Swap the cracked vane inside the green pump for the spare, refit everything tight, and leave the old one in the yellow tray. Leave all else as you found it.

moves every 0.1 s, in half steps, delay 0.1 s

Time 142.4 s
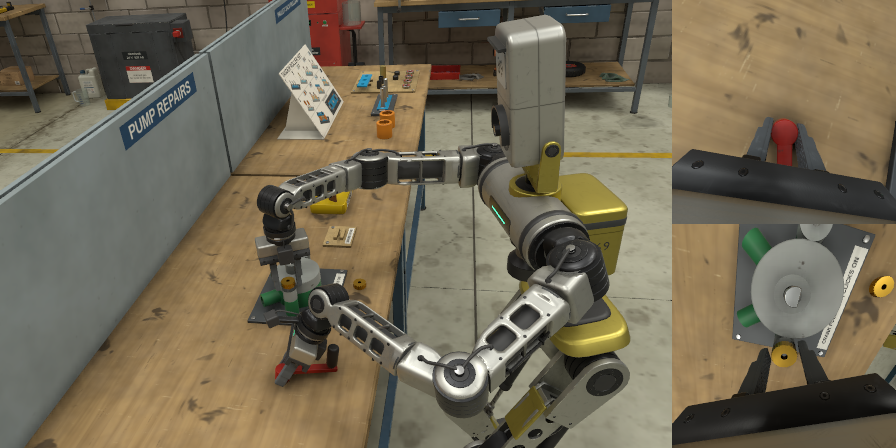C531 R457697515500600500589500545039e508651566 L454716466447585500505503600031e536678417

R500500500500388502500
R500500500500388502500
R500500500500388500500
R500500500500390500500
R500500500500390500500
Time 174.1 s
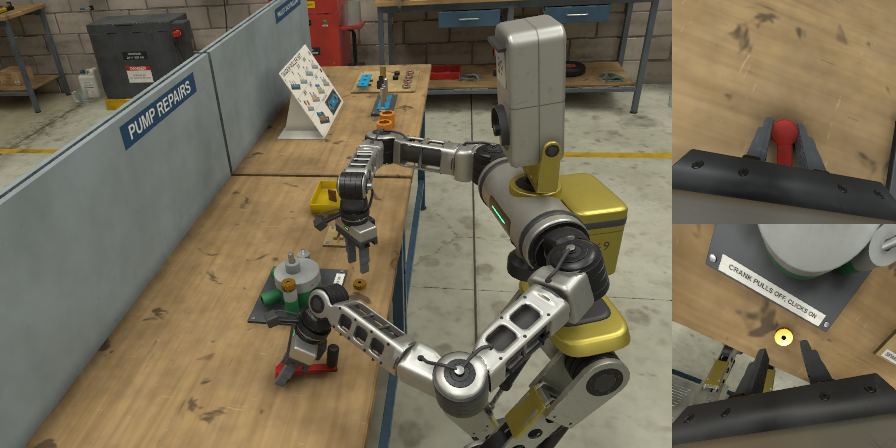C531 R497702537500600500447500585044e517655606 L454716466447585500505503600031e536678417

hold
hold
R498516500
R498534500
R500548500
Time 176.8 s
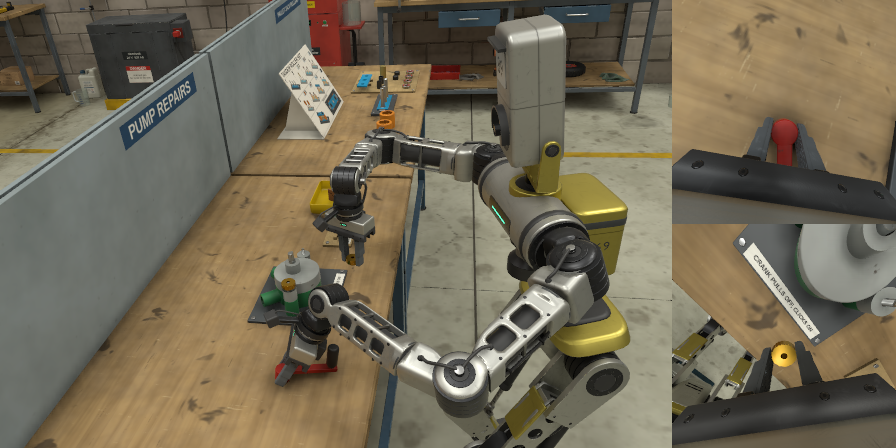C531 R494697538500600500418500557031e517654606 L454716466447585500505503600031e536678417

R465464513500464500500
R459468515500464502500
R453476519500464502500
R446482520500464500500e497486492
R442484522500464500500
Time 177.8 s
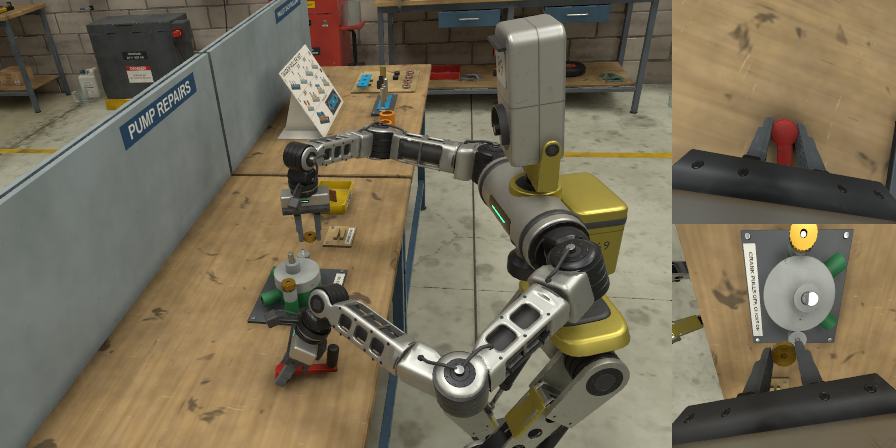C531 R468687548500600500400500494031e515649601 L454716466447585500505503600031e536678417

R477516508502476502500
R488520505500480502500
R494522504
R498522502500496500500
R500514500
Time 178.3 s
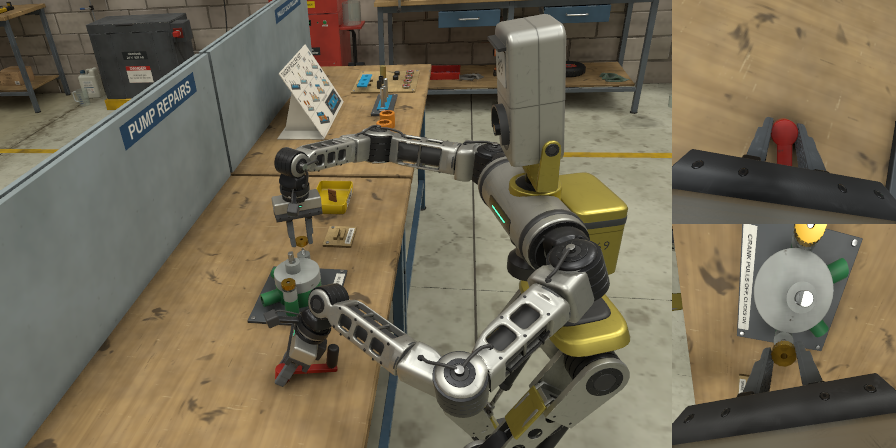C531 R463691550500600500403500477031e514650599 L454716466447585500505503600031e536678417

hold
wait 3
R500502500
R500504500
R502508500
R502508500
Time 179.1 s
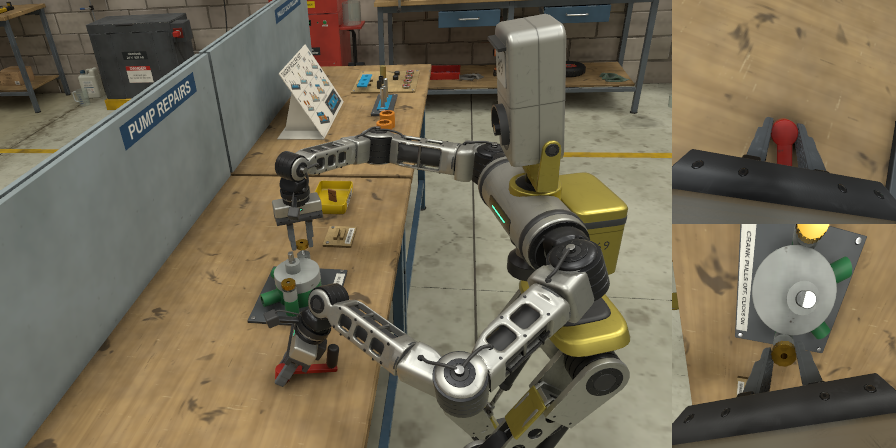C531 R464693550500600500403500476031e514652600 L454716466447585500505503600031e536678417

R500510500
R498508500
R500508500
R500508500
R500508500
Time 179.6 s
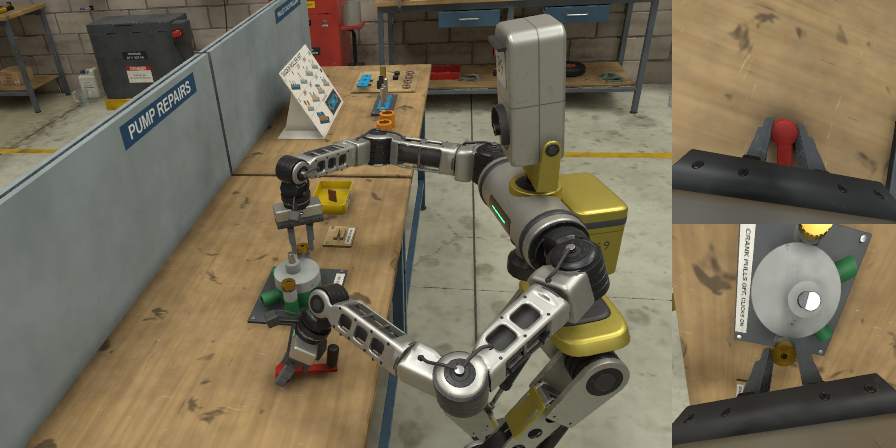C531 R464696550500600500403500476031e514653600 L454716466447585500505503600031e536678417

hold
hold
R500500500
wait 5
R498500500500544500500
R498500500500586500500
R498500500500602500500
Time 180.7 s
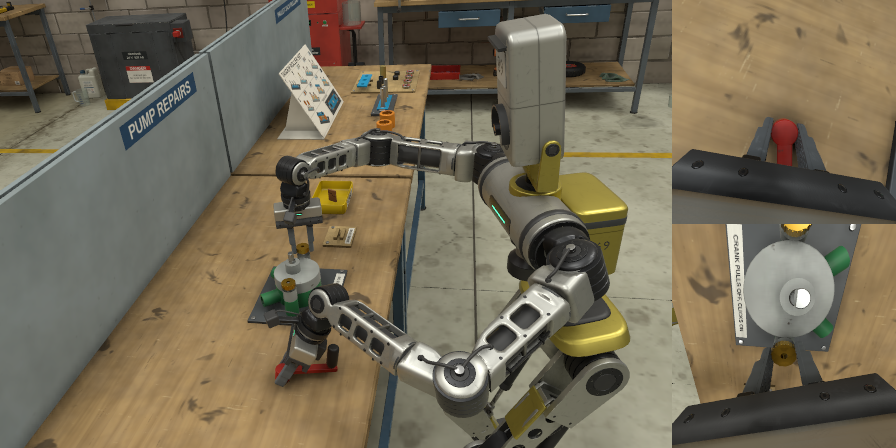C531 R464696550500600500400500498031e514653600 L454716466447585500505503600031e536678417

R498500500500604500500
R498500500500604500500
R498500500500604500500
R498500500500604500500
R498500500500604500500
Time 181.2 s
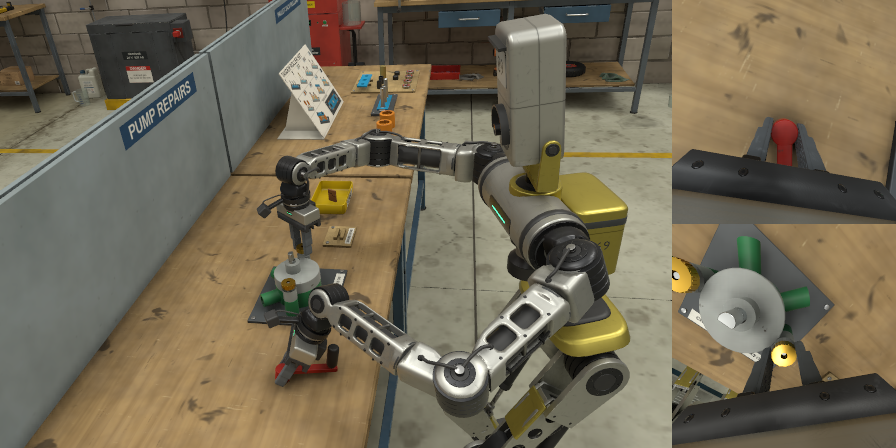C531 R464696550500600500441500581031e514653600 L454716466447585500505503600031e536678417

R498500500500604500500
R498500500500604500500
R498500500500604500500
R498500500500604500500
R498500500500604500500
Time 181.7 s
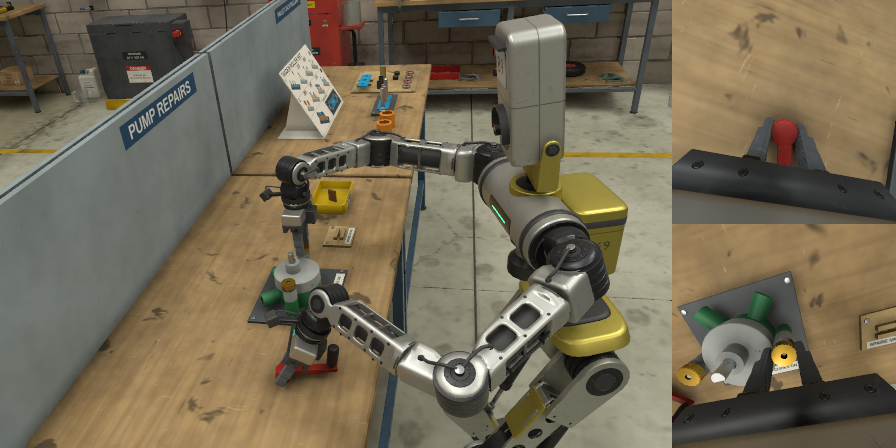C531 R464696550500600500533500595031e514654600 L454716466447585500505503600031e536678417

R498500500500604500500
R498500500500604500500
R498500500500604500500e500494500
R498500500500604500500
R498500500500604500500
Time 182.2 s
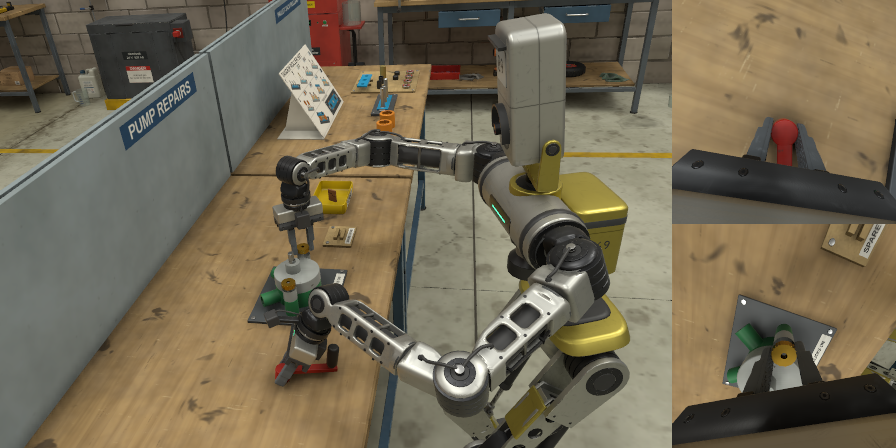C531 R464696550500600500596500527031e514654600 L454716466447585500505503600031e536678417

R498500500500604500500
R498500500500598500510
R498500500500562500508
hold
hold
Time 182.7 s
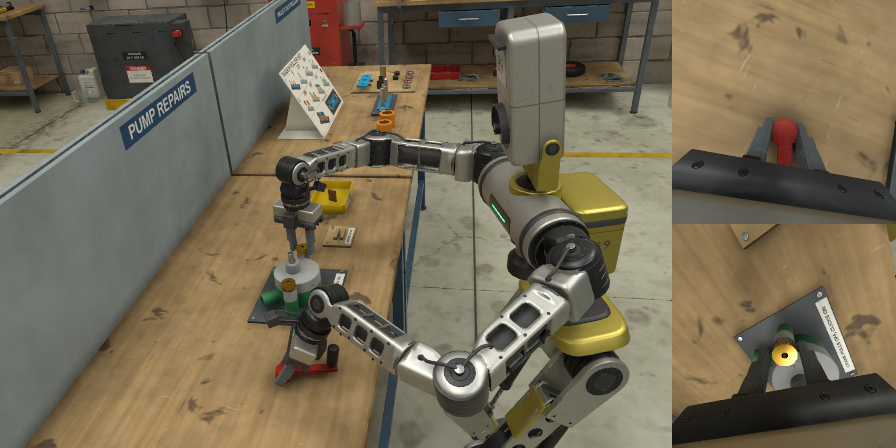C531 R463696550500600500588500453039e514654600 L454716466447585500505503600031e536677417

R500500500500492500500
R500500500500454500500
R500500500500412500500
R500500500500392500500
R500500500500390500500
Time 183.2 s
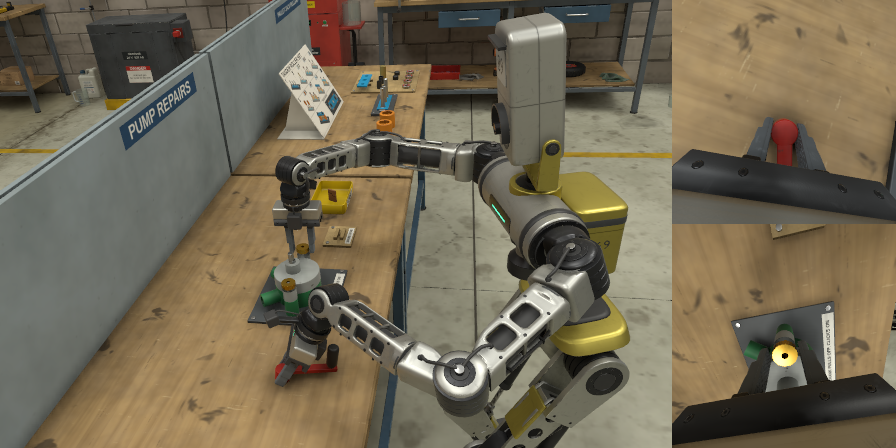C531 R463696550500600500600500505039e514654600 L454716466447585500505503600031e536677417

R500500500500388500500
R500500500500388500500
R500500500500388500500
R500500500500388500500
R500500500500388500500
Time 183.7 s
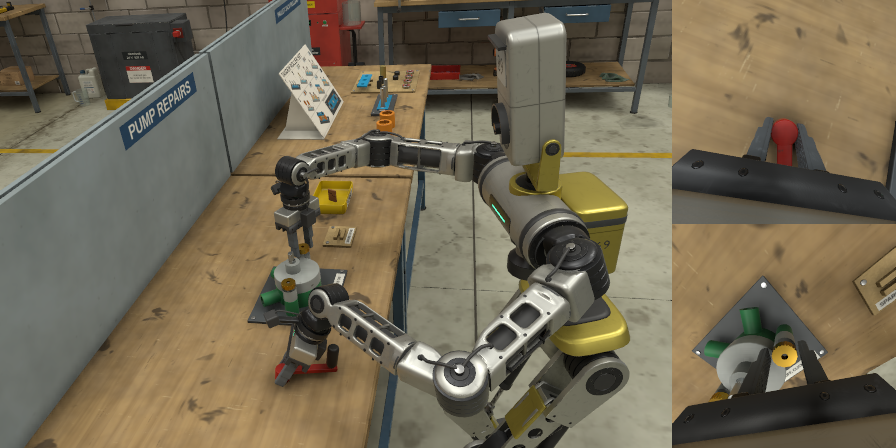C531 R463696550500600500546500589039e514654600 L454716466447585500505503600031e536677417

R500500500500390500500
R500500500500390500500
R500500500500388500500
R500500500500388500500
R500500500500388500500
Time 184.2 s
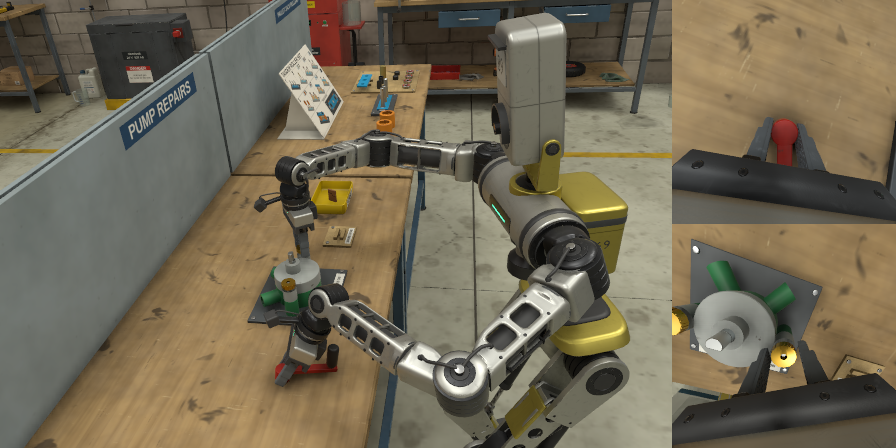C531 R463696550500600500456500590039e514654599 L454716466447585500505503600031e536677417

R500500500500388500500
R500500500498388500500
R500500500498388500500
R500500500500388500500
R500500500500388500500
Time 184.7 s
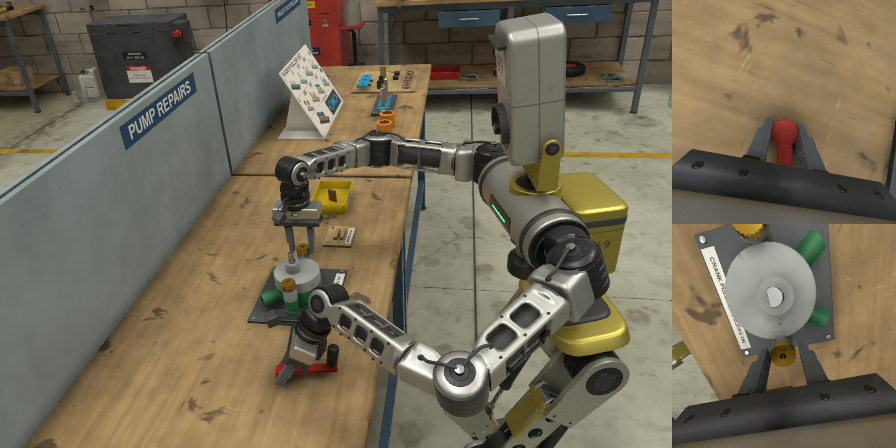C531 R463696550500600500400500508039e514654600 L454716466447585500505503600031e536677417

R500500500500388500500
R500500500500390500500
R500500500500390500500
R500500500500388500500
R500500500500388500500
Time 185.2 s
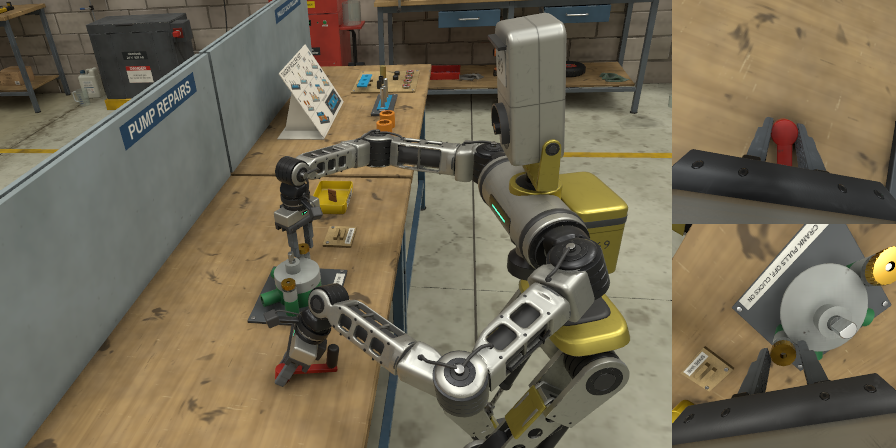C531 R463696550500600500452500412039e514654600 L454716466447585500505503600031e536677417

R500500500500388500500
R500500500500388500500
R500500500500388500500
R500500500500396500500
R500500500500434500500
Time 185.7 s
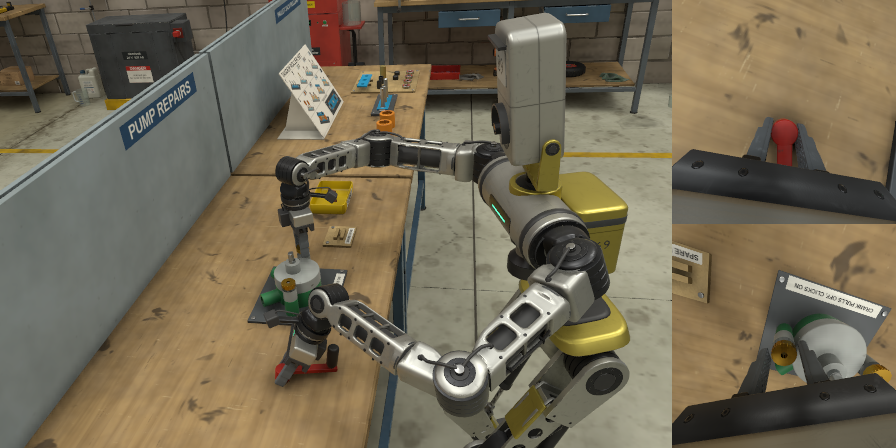C531 R463696550500600500541500409039e514654600 L454716466447585500505503600031e536677417

hold
hold
R500500500500500500461
hold
hold
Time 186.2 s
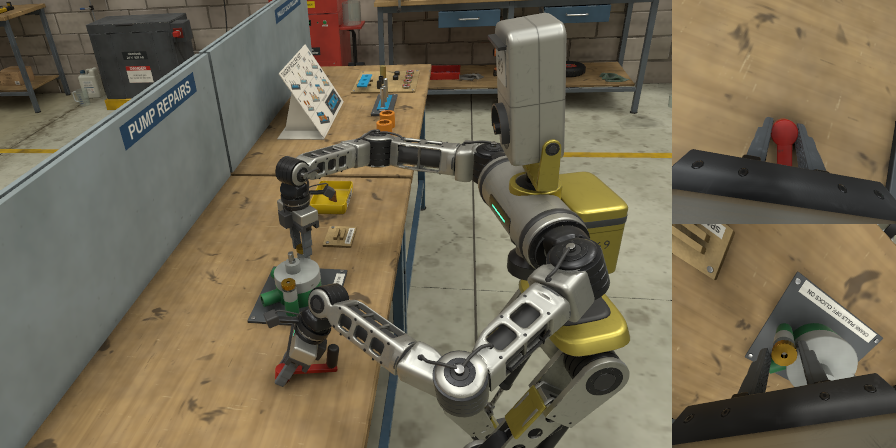C531 R463696550500600500558500419031e514654600 L454716466447585500505503600031e536677417

hold
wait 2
R500500502500546500500
R500500502500594500500
R500500500500612500500e502492502
R500500500500612500500
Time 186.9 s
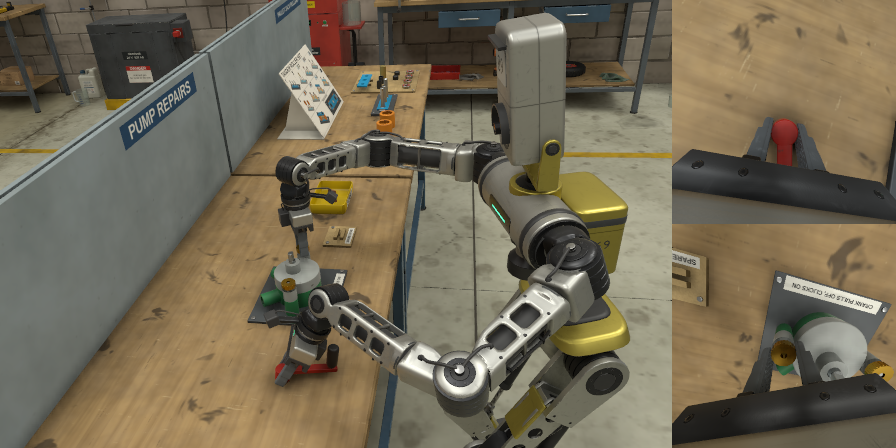C531 R463696550500600500508500400031e514653600 L454716466447585500505503600031e536677417

R500500500500610500500
R500500500500612500500
R500500500500612500500
R500500500500612500500
R500500500500612500500
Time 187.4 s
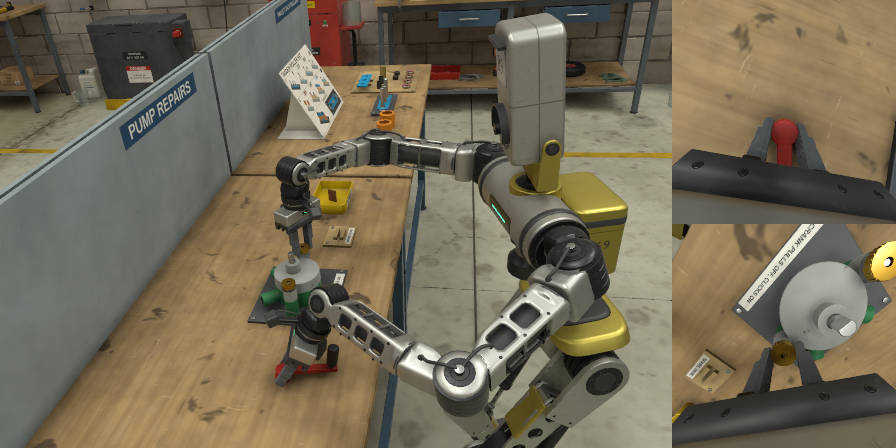C531 R464696550500600500425500434031e514653600 L454716466447585500505503600031e536677417

R500500498500612500500
R500500498500612500500
R498500498500612500500
R498500498500612500500
R498500498500612500500
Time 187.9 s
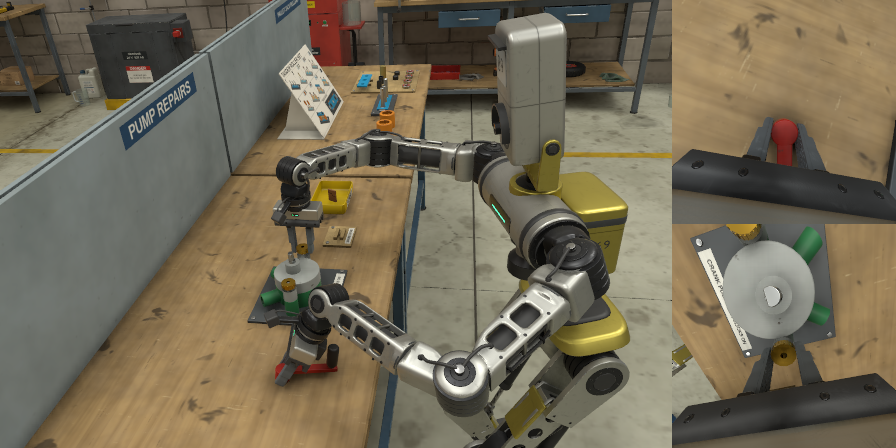C531 R464696550500600500409500542031e514654600 L454716466447585500505503600031e536677417

R498500498500612500500
R498500498500612500500
R498500500500612500500
R496500500500612500500
R496500500500612500500e500494498
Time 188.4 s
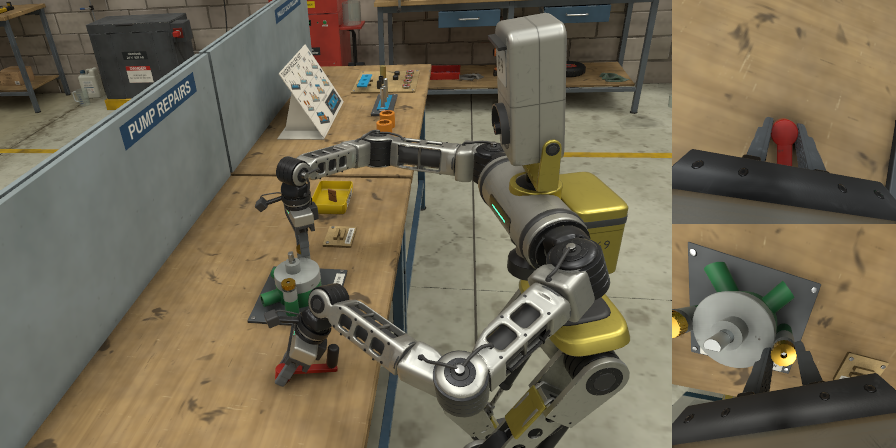C531 R464696550500600500480500598031e514654600 L454716466447585500505503600031e536677417

R496500500500612500500
R496500500500612500500
R496500500500612500500
R496500502500612500500
R496500502500612500500
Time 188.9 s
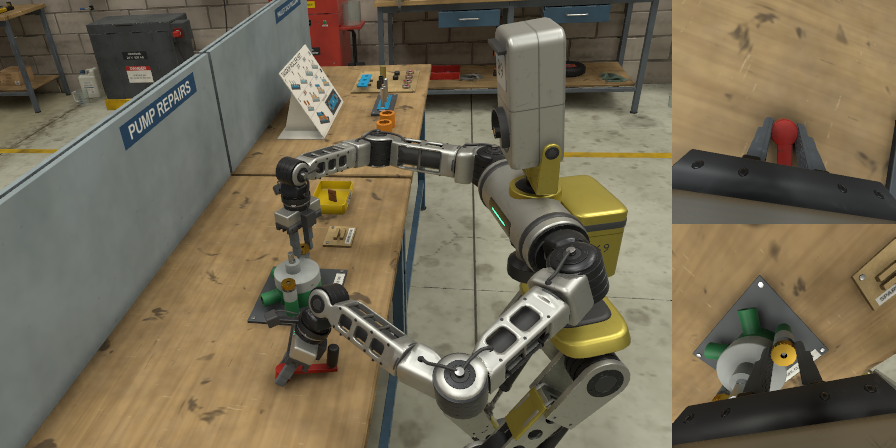C531 R464696550500600500580500559031e514654600 L454716466447585500505503600031e536679417

R498500502502612500500
R498500502502612500500
R498500502502612500500
R498500502500606500510
R498500502500568500508
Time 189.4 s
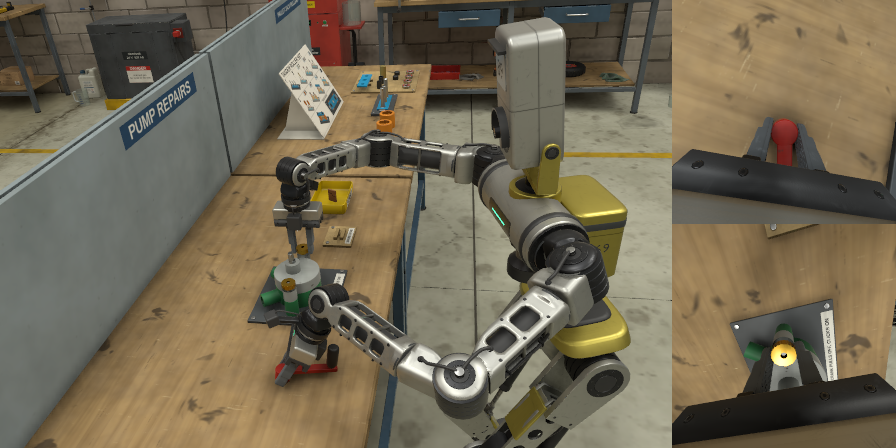C531 R464696550500600500596500471031e514654600 L454716466447585500505503600031e536679417

hold
hold
R502500500502492500500
R500500500500454500500
R500500500500412500500
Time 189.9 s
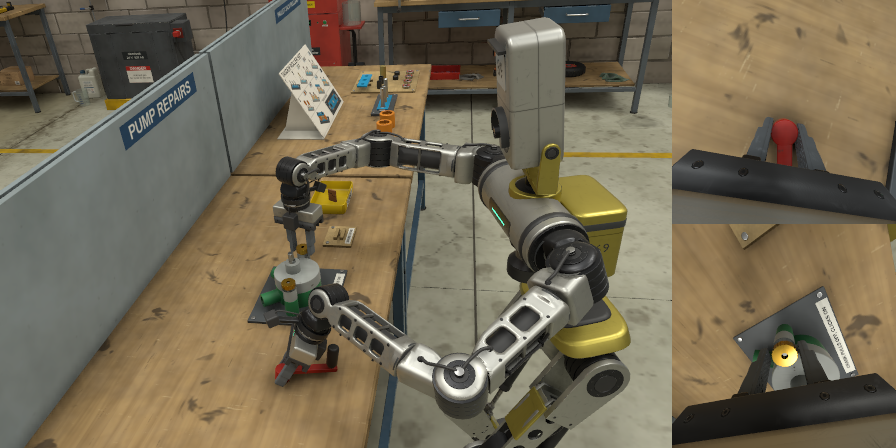C531 R463696550500600500594500465039e514654600 L454716466447585500505503600031e536679417

R500500500500392500500
R500500500500388500500
R500500500500388500500
R500500500500388500500
R500500500500388500500
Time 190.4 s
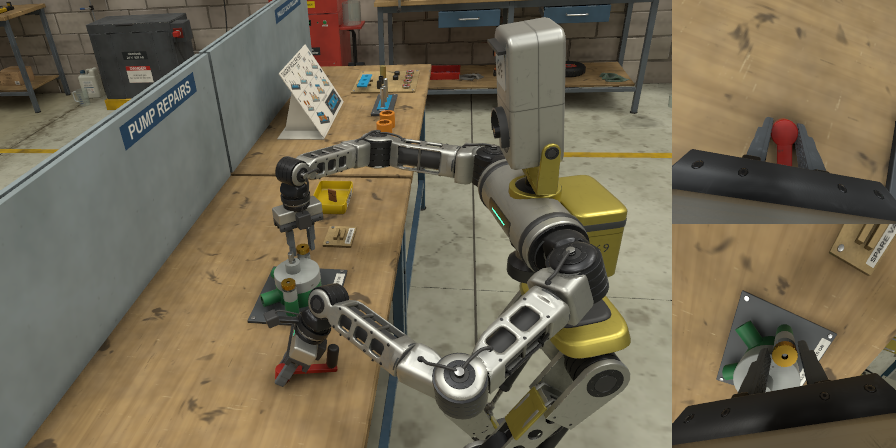C531 R463696550500600500578500562039e514654600 L454716466447585500505503600031e536679417

R500500500500388500500
R500500500500388500500e500492500
R500500500500390500500
R500500500500390500500
R500500500500388500500
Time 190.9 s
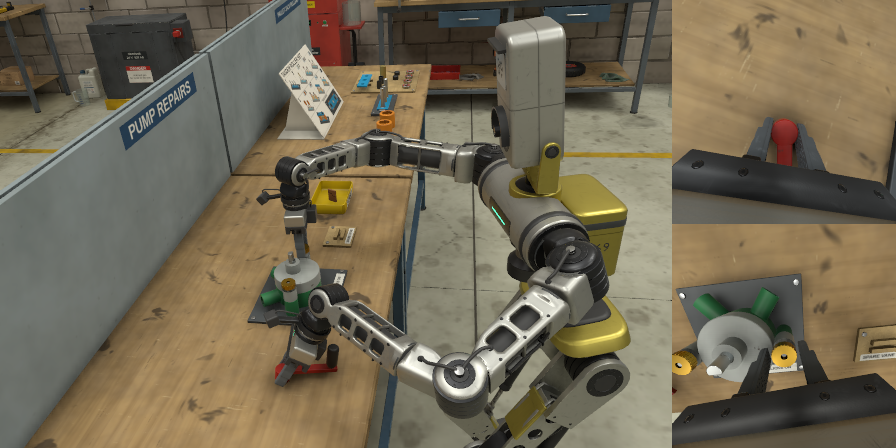C531 R463696550500600500487500599039e514653600 L454716466447585500505503600031e536678417

R500500500500388500500
R500500500500388500500
R500500500498388500500
R500500498498388500500
R500500500500388500500
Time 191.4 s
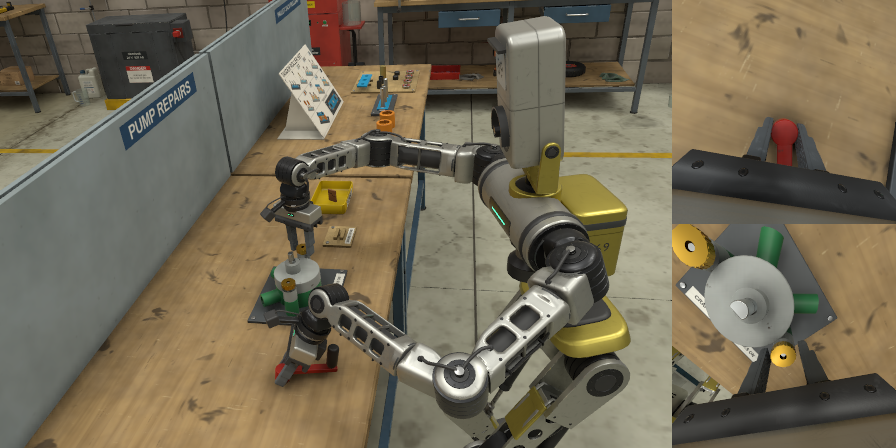C531 R463696550500600500408500538039e514654600 L454716466447585500505503600031e536678417

R500500500500388500500
R500500500500388500500
R500500500500390500500
R500500500500390500500
R500500500500388500500
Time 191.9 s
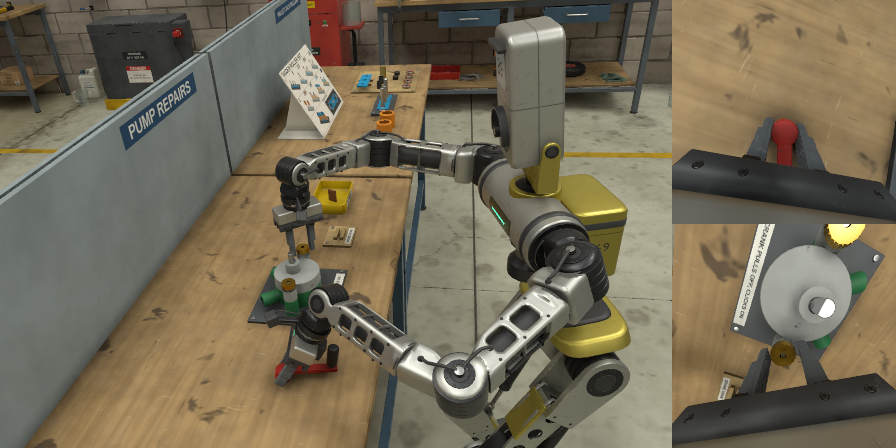C531 R463696550500600500420500440039e514654600 L454716466447585500505503600031e536678417

R500500500500388500500
R500500500500388500500
R500500500500388500500e500490500
R500500500500388500500
R500500500500388500500
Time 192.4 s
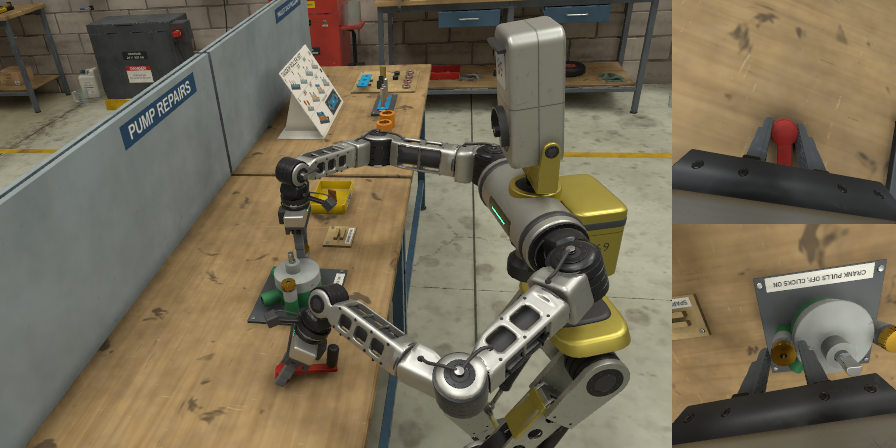C531 R463696550500600500511500401039e514653600 L454716466447585500505503600031e536678417

R500500502500396500500
R500500500500434500500
hold
hold
R500500500500500500461
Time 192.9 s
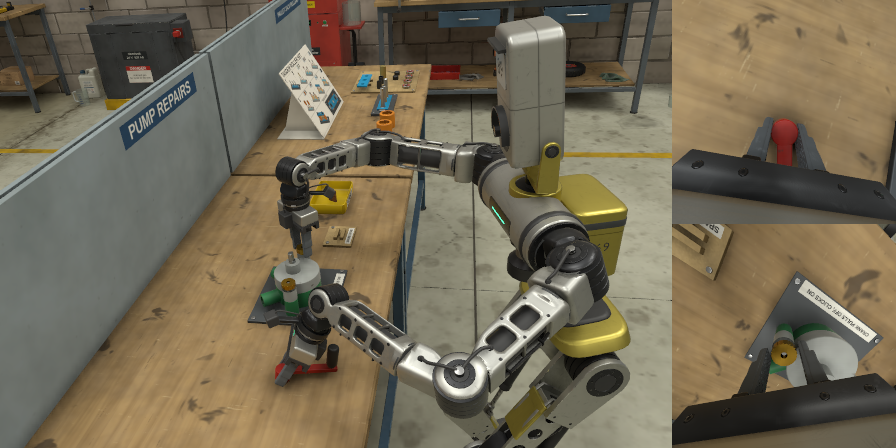C531 R463696550500600500558500418039e514653600 L454716466447585500505503600031e536678417

hold
hold
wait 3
R500500502500546500500
R500500502500594500500
R500500500500612500500
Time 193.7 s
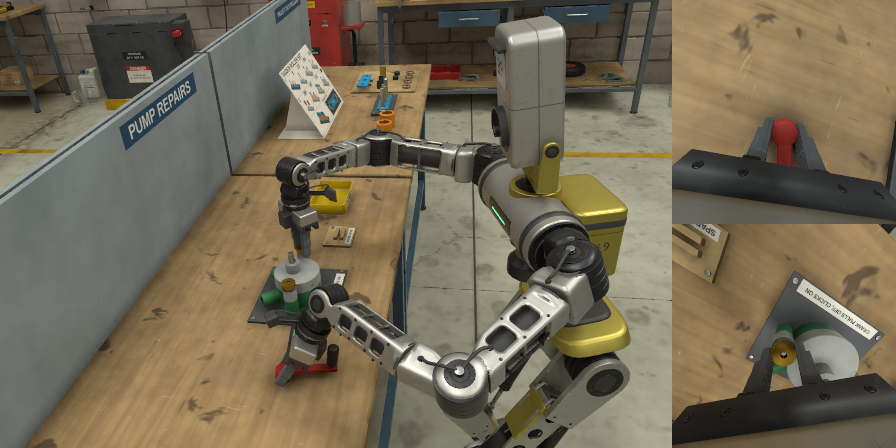C531 R463696550500600500538500407031e514653600 L454716466447585500505503600031e536678417

R500500500500612500500
R500500500500610500500
R500500500500610500500
R500500500500612500500
R500500500500612500500
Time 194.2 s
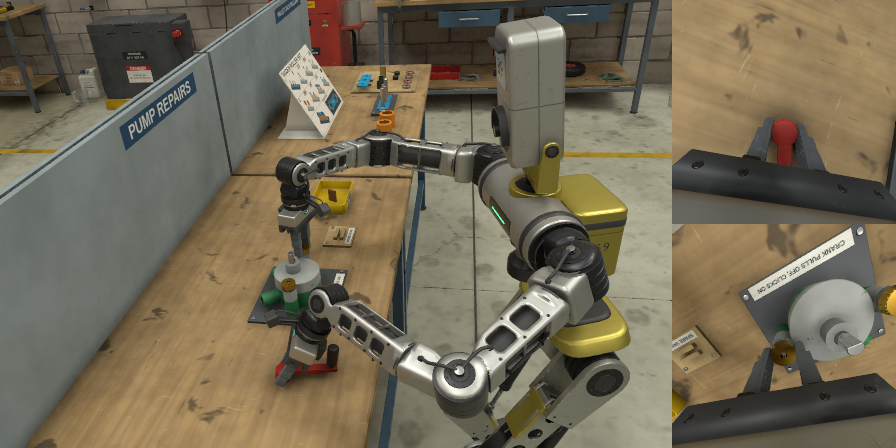C531 R463696550500600500448500414031e514653600 L454716466447585500505503600031e536678417

R500500498500612500500
R500500498500612500500
R500500498500612500500
R498500498500612500500
R498500498500612500500
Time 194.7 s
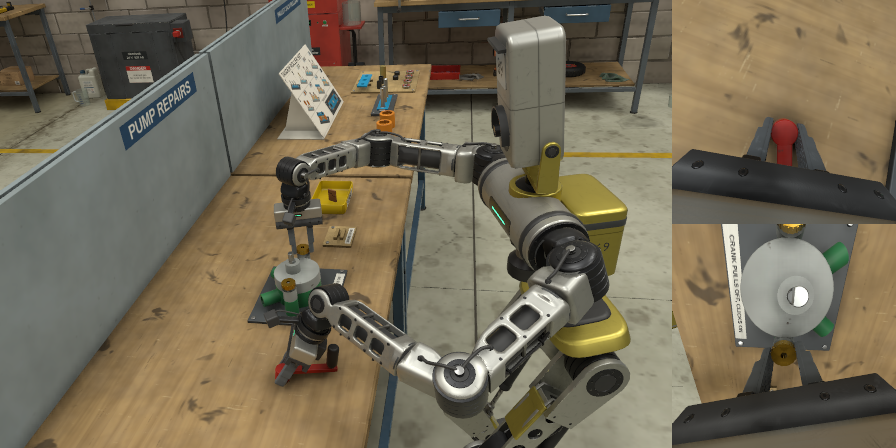C531 R464697550500600500401500512031e514654600 L454716466447585500505503600031e536678417

R498500498500612500500
R498500498500612500500
R498500498500612500500
R496500498500612500500
R496500500500612500500e500494500
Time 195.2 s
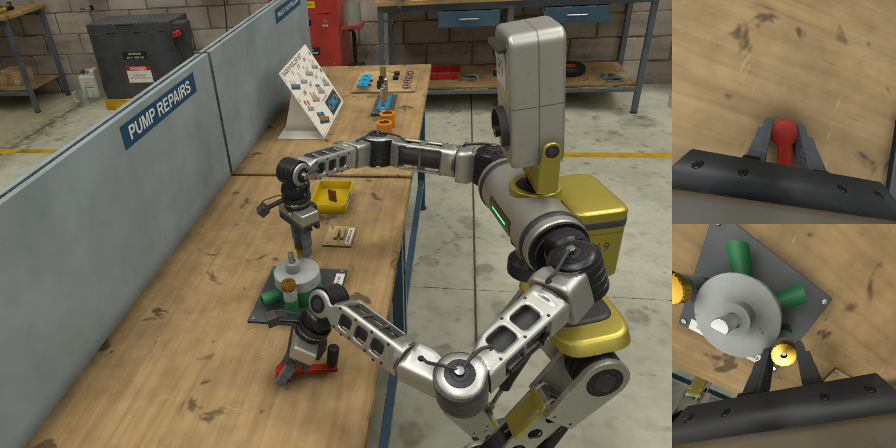C531 R464697550500600500451500587031e514654600 L454716466447585500505503600031e536678417

R496500500500612500500
R496500500500612502500
R496500500500612502500
R496500500500612500500
R496500502500612500500
